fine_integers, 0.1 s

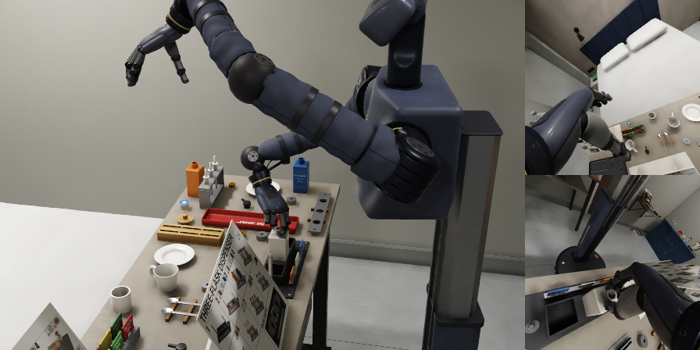R 327 -346 135, -2 1 -100, -57 82 2, 15, tips 15 32 124, 24 61 125, 7 62 125, -10 43 56, -22 41 51. L 591 -110 677, 0 0 -100, -100 0 0, 96, tips 15 12 123, 21 -106 124, 4 -106 125, -13 -107 122, -28 -104 102. Base. Camera 271 1396 1183, 5 -89 -45, -100 -5 -2
32699,-34601,13471,9278,-29858,-255,1475,1511,3184,12411,2420,6118,12544,656,6199,12494,-971,4293,5585,-2198,4128,5104,59055,-11029,67671,-22220,22206,14,9600,1504,1197,12309,2111,-10566,12424,399,-10619,12530,-1256,-10691,12154,-2816,-10437,10222,0,0,0

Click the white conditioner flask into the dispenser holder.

32570,-34612,12256,9295,-29859,-229,4,1798,5687,11405,2160,4855,12078,581,4928,11945,-984,4228,5593,-2165,4129,5099,59019,-11008,67685,-22217,22203,8,9600,1502,1197,12309,2112,-10566,12424,399,-10619,12530,-1257,-10690,12154,-2817,-10437,10222,-4,-4,1
